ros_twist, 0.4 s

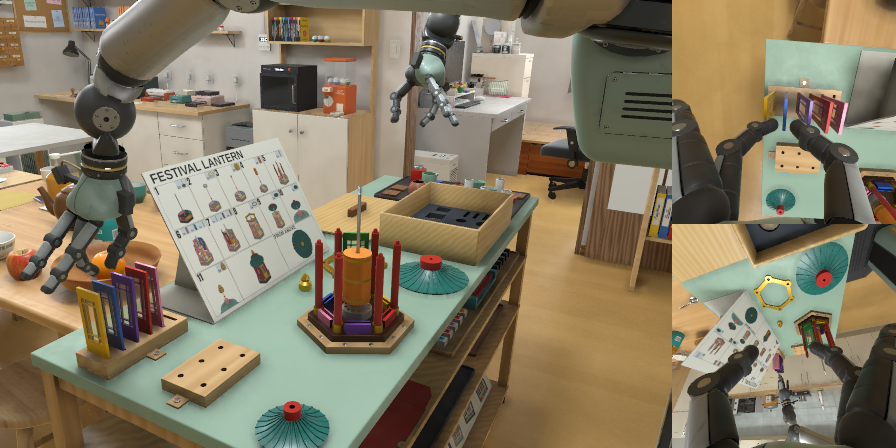R 503 -395 1127, 11 48 -87, -97 24 1, 59, tips 0 -39 145, 23 102 130, 0 37 146, -23 102 129. L 737 280 976, 20 1 -98, -4 -100 -2, 13, tips 0 16 145, 23 -101 130, 0 -14 147, -23 -102 129. Base. Camera 78 792 1310, 43 -84 -33, -89 -46 1

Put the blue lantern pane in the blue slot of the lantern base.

right_twist: {linear: {x: 0.000, y: 0.000, z: 0.000}, angular: {x: 0.00, y: 0.00, z: 0.00}}
right_gripper: {position: 0.059}
right_thumb: {thumb_x: 0.000, thumb_y: 0.000, thumb_z: 0.000}
right_index: {index_x: 0.000, index_y: 0.000, index_z: 0.000}
right_middle: {middle_x: 0.000, middle_y: 0.000, middle_z: 0.000}
right_ring: {ring_x: 0.000, ring_y: 0.000, ring_z: 0.000}
left_twist: {linear: {x: -0.001, y: -0.003, z: 0.000}, angular: {x: 0.00, y: 0.00, z: 0.00}}
left_gripper: {position: 0.013}
left_thumb: {thumb_x: 0.000, thumb_y: 0.000, thumb_z: 0.000}
left_index: {index_x: 0.000, index_y: 0.000, index_z: 0.000}
left_middle: {middle_x: 0.000, middle_y: 0.000, middle_z: 0.000}
left_ring: {ring_x: 0.000, ring_y: 0.000, ring_z: 0.000}
cmd_vel: {linear: {x: 0.000, y: 0.000}, angular: {z: 0.000}}
